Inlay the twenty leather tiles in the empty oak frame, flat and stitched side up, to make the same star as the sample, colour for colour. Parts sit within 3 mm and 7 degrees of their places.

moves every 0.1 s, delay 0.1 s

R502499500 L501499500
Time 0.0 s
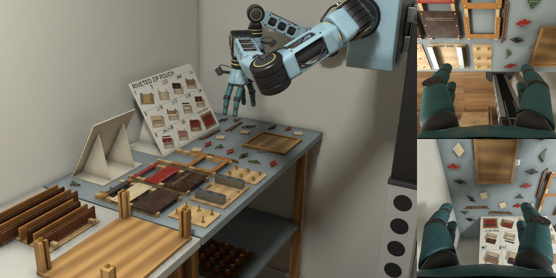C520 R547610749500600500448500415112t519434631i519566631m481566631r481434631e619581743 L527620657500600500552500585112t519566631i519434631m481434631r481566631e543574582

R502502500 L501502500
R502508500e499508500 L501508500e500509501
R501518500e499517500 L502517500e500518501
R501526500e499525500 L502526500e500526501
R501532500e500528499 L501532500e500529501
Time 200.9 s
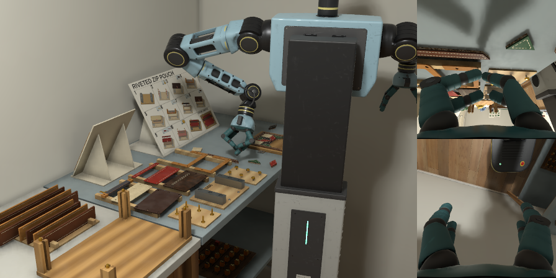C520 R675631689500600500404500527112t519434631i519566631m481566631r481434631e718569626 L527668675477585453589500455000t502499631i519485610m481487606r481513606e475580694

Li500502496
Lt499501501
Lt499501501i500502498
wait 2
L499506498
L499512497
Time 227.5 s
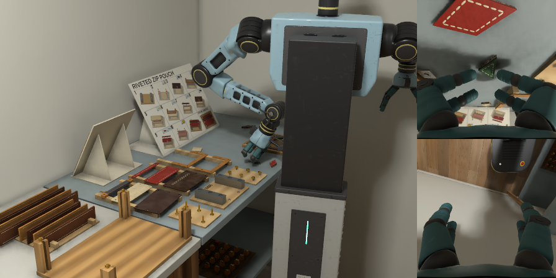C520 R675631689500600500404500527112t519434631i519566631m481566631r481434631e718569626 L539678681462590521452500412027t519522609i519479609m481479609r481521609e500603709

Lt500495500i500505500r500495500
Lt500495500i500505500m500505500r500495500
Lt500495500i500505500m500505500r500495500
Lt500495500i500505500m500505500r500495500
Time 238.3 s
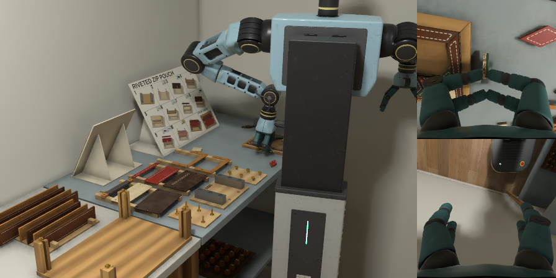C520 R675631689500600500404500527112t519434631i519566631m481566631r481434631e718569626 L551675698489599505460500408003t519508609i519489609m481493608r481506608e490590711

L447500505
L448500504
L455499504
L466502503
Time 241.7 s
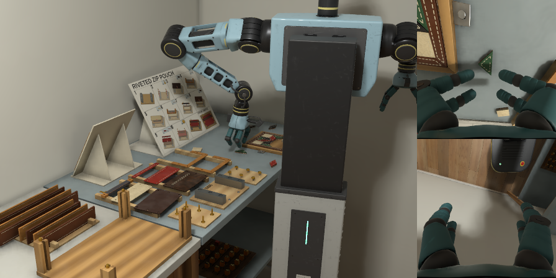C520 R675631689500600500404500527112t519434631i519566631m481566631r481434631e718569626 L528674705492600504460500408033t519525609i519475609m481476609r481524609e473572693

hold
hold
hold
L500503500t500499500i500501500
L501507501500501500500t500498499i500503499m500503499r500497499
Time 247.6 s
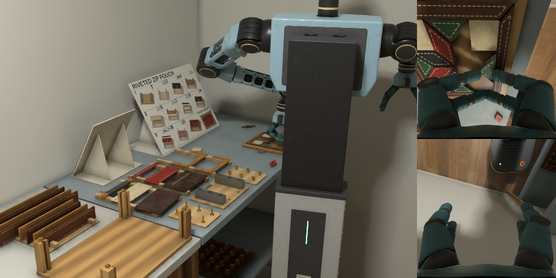C520 R675631689500600500404500527112t519434631i519566631m481566631r481434631e718569626 L573675714496600492586500448014t519515609i519485609m481493608r481505608e503596717

L500506499500499500500
L500507499
L501506499
hold
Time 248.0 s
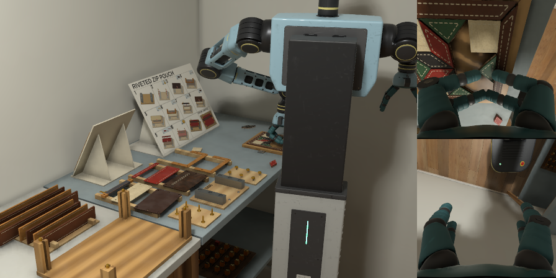C520 R675631689500600500404500527112t519434631i519566631m481566631r481434631e718569626 L573677714495600492586500449014t519515609i519485609m481493608r481505608e503597717

hold
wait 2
L499499499t500498498i500503498m500503498r500497498
Lt500501500i500501500m500501500r500500501
L499498499t500502500i500498500m500498500r500502500
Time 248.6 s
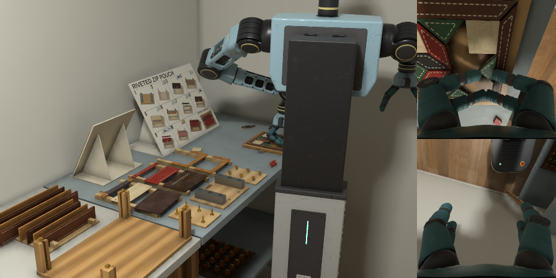C520 R675631689500600500404500527112t519434631i519566631m481566631r481434631e718569626 L573678714496600492586500449014t519515609i519485609m481493608r481505608e504597717

L499497499t500505500i500495500m500496500r500504500
L499494499t500510501i500490501m500485500r500516500
L498491500500499500500t500511504i500488504m500481503r500520503
L494488500500494500500t500508503i500492503
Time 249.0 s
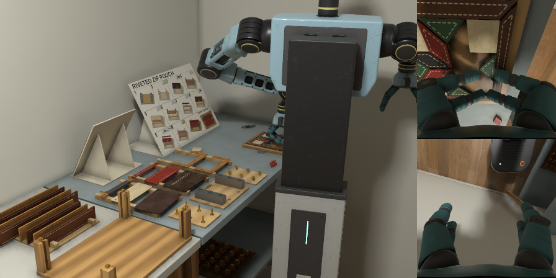C520 R675631689500600500404500527112t519434631i519566631m481566631r481434631e718569626 L573677714496600492586500449022t519520609i519481609m481489609r481510609e504597717

L488487500500486500500i500495502r500511502
L479490499500475500500r500505501
L471495498500466500500
L464498498500459500500
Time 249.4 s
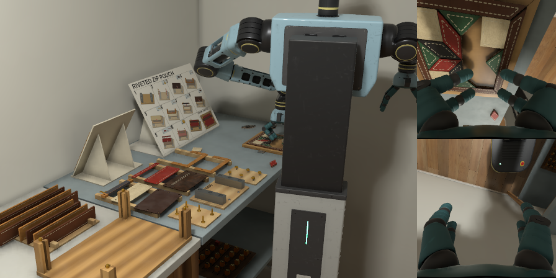C520 R675631689500600500404500527112t519434631i519566631m481566631r481434631e718569626 L570673714497600492592500461038t519527612i519473612m481473611r481527611e499594716

L460500499500455500500e465480477
L459500499500453500500
L459500499500452500500
L459500498500451500500
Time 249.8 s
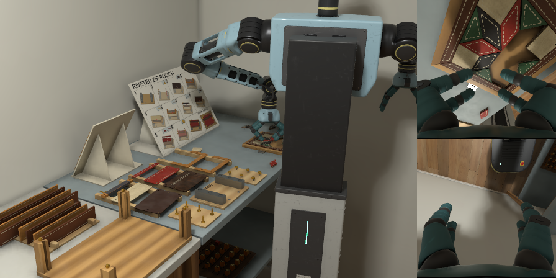C520 R675631689500600500404500527112t519434631i519566631m481566631r481434631e718569626 L558673714501600491599499511038t519527612i519473612m481473612r481527612e487588708

L458500498500451501500
L459499498500451500500
L459500499499451500500
L459500499499451500500
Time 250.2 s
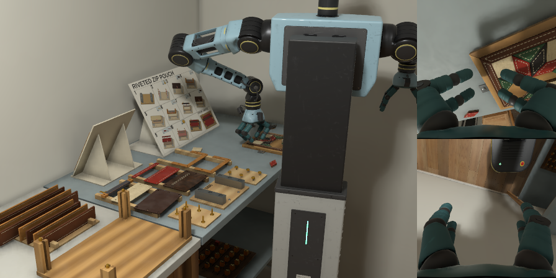C520 R675631689500600500404500527112t519434631i519566631m481566631r481434631e718569626 L544673714506600494577499563038t519527612i519473612m481473612r481527612e477579699

L459500499500452500500
L459499498500452500500
L459499498500452500500
L459500498500451500500
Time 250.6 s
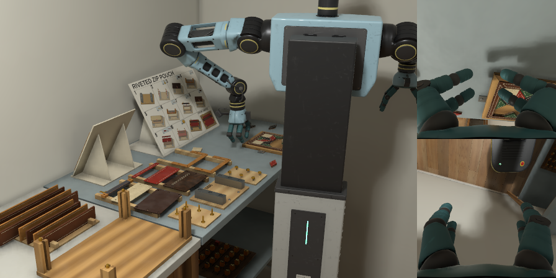C520 R675631689500600500404500527112t519434631i519566631m481566631r481434631e718569626 L530673714509600498531500595038t519527612i519473612m481473612r481527612e472569691

L459500498500451500500
L459500498500451500500
L459499498500451500500e497482482
L459499498500451500500
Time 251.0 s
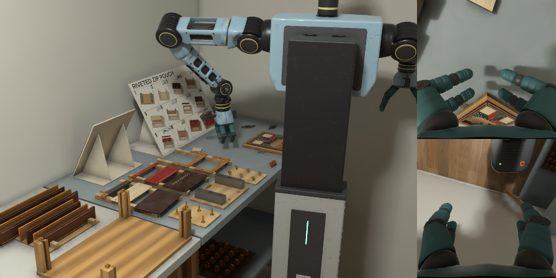C520 R675631689500600500404500527112t519434631i519566631m481566631r481434631e718569626 L517673714509600503474500597038t519527612i519473612m481473612r481527612e470560685

L460499498500451500500
L460500498499452500500
L461500498499453500500
L466501499500459500500
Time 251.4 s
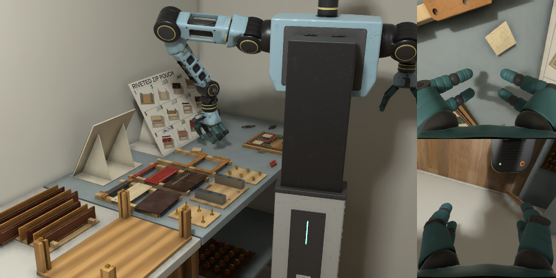C520 R675631689500600500404500527112t519434631i519566631m481566631r481434631e718569626 L503673714506600507425500567038t519527612i519473612m481473612r481527612e469555679

L472501498500466501500
L481503499500476501500
L488503498500485500500
L494503499
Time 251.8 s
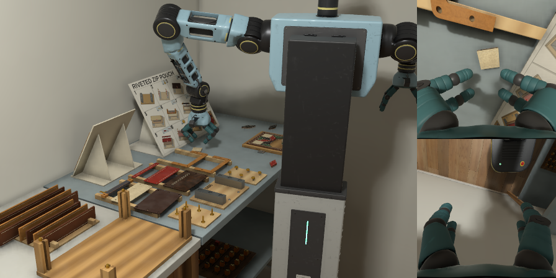C520 R675631689500600500404500527112t519434631i519566631m481566631r481434631e718569626 L492674713503600508404500528038t519527612i519473612m481473612r481527612e469553676

hold
hold
hold
hold
hold
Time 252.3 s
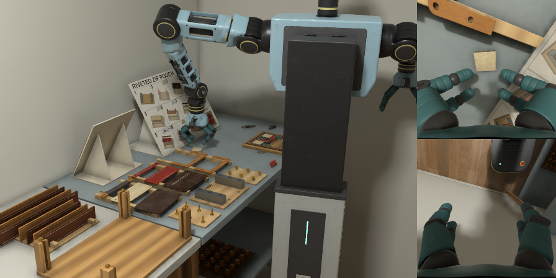C520 R675631689500600500404500527112t519434631i519566631m481566631r481434631e718569626 L491674713503600509403500524038t519527612i519473612m481473612r481527612e469553677

hold
L500503498500497501500t500499499i500502499m500502499r500498499
L500507497500495501500t500497499i500505498m500505498r500495498
L500510496500494500500t500499499i500502499m500502499r500499499
L500512497500495500500t500497499i500504498m500504498r500496498
L499511497t500500499i500500499m500500499r500500499
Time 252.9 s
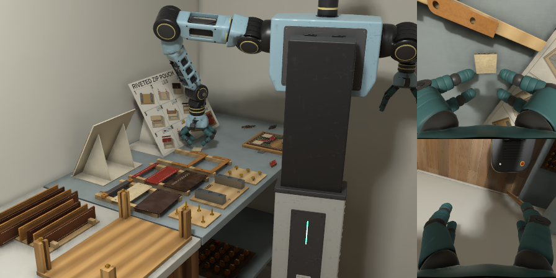C520 R675631689500600500404500527112t519434631i519566631m481566631r481434631e718569626 L491676713502600509402500520034t519526611i519476610m481476610r481524610e469555677

L500509498i500498500m500498500r500501500
L500506499t500501500
L500504499
hold
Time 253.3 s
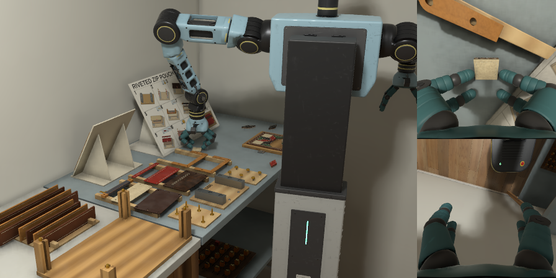C520 R675631689500600500404500527112t519434631i519566631m481566631r481434631e718569626 L491680712501600509401500517034t519525610i519475610m481475610r481525610e469557679

hold
hold
Lt500496499i500504499m500504499r500497499
hold
hold
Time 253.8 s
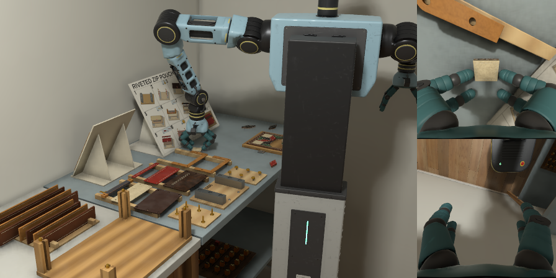C520 R675631689500600500404500527112t519434631i519566631m481566631r481434631e718569626 L491680712501600509401500517032t519524610i519475610m481475610r481524610e469558679

Lt500494499i500506499m500506499r500494499
Lt500499500i500503500
Li500500499m500505500r500495500
Li500499500m500505500r500495500
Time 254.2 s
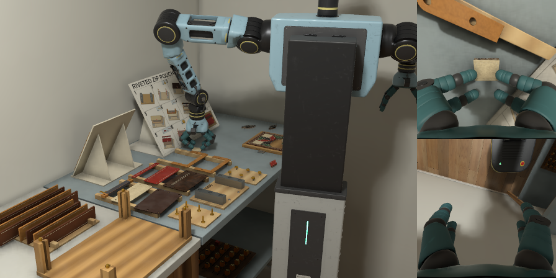C520 R675631689500600500404500527112t519434631i519566631m481566631r481434631e718569626 L491680712501600509401500517025t519520609i519479609m481482609r481519609e469558679

Lm500505500r500495500
Lt500501500m500505500r500495500
Lm500505500r500495500
Lm500505500r500495500
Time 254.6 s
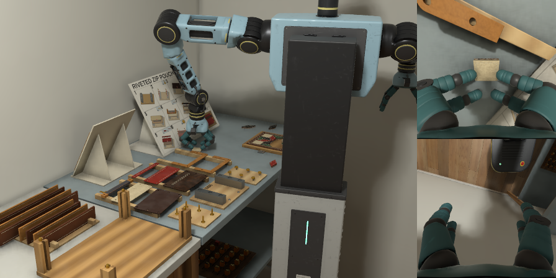C520 R675631689500600500404500527112t519434631i519566631m481566631r481434631e718569626 L491680712501600509401500517027t519521609i519478609m481486609r481514609e469558679

Lm500505500r500495500
Lm500505500r500495500
Lm500505500r500495500
Lm500505500r500495500
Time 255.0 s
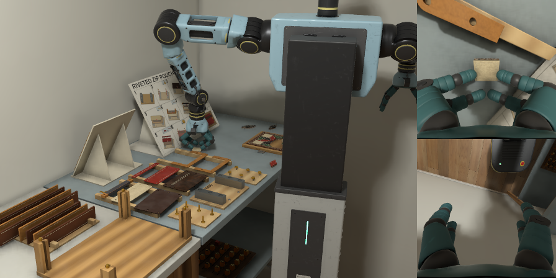C520 R675631689500600500404500527112t519434631i519566631m481566631r481434631e718569626 L491680712501600509401500517027t519522609i519478609m481492609r481508609e469558679

L500500499t500498499i500502499m500501499r500499499
Lt500497499i500505498m500502497r500498497
hold
Lt500497499i500505498m500504497r500496497
L500496499t500497499i500505498
L501492499500501500500t500496498i500506497m500504497r500495497
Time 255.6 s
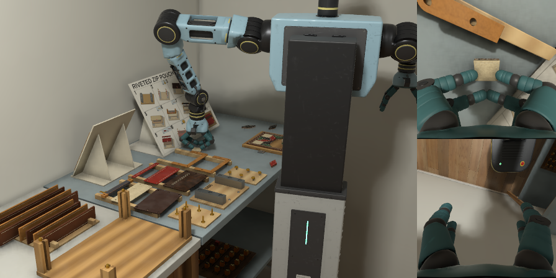C520 R675631689500600500404500527112t519434631i519566631m481566631r481434631e718569626 L491680712501600509401500517023t519520608i519480608m481494608r481506608e469558679

L509485499501506500500i500507497m500505497
L520481498500514500500
L536480497500524500500
L549482497500533500500
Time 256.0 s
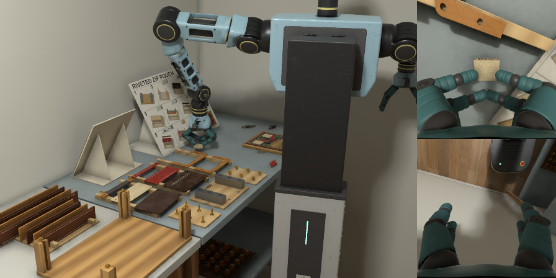C520 R675631689500600500404500527112t519434631i519566631m481566631r481434631e718569626 L495675712502600509404500526023t519520608i519480609m481494608r481506608e469555678

L559488497500540500500
L565494497500544500500
L568498496500546499500
L569499496500547499500
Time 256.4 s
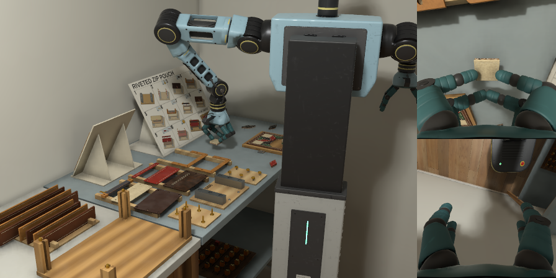C520 R675631689500600500404500527112t519434631i519566631m481566631r481434631e718569626 L515672711505600507426499567023t519520608i519480609m481494608r481506608e469557681

L570500496500547499500
L570500496500547499500
L570499496500547499500
L570499496501547500500e531547542
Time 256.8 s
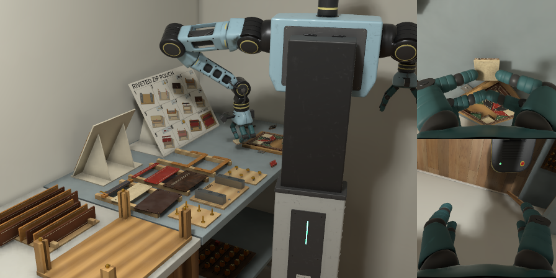C520 R675631689500600500404500527112t519434631i519566631m481566631r481434631e718569626 L538672710508600502472500596023t519520608i519480609m481494608r481506608e472571691

L570499496501547500500
L568500496501546500500
L560505496500540500500
L549510496500533499500
